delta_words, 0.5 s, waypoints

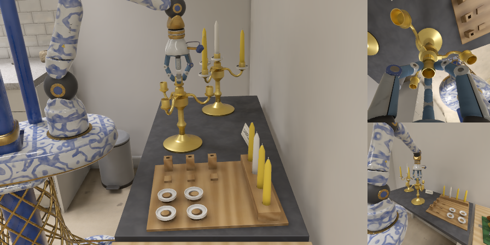R -39 382 1286, -1 100 1, -84 0 -55, 25, tips 0 -21 145, 17 11 146, -19 10 146. Base. Camera 653, -2 40 92, 100 6 0

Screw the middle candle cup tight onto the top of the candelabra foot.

R down 1 tipaway 1 ccw 46 tipright 1 open 6t500497499i503502499m498502500 B500500500
